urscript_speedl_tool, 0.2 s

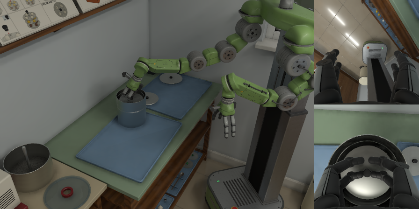R -166 1002 1563, -37 91 16, 41 1 91, 7, tips 19 -12 130, 18 12 131, -18 16 130, -18 -15 130. L 339 949 1212, 0 100 0, -27 0 96, 126, tips 18 74 147, 18 -74 147, -18 -74 147, -18 74 147. Base. Camera 1177, 0 56 83, 100 -1 0

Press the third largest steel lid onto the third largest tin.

speedl(in_tool([0.018, -0.001, -0.038, 0.00, 0.00, 0.00]), a=5) # right
rq_move(241) # right
set_thumb([0.000, 0.000, 0.000]) # right
set_index([0.000, 0.000, 0.000]) # right
set_middle([0.000, 0.000, 0.000]) # right
set_ring([0.000, 0.000, 0.000]) # right
speedl(in_tool([0.006, 0.001, 0.002, 0.00, 0.00, 0.00]), a=5) # left
rq_move(0) # left
set_thumb([0.000, 0.000, 0.000]) # left
set_index([0.000, 0.000, 0.000]) # left
set_middle([0.000, 0.000, 0.000]) # left
set_ring([0.000, 0.000, 0.000]) # left
set_base([0.000, 0.000, 0.00])
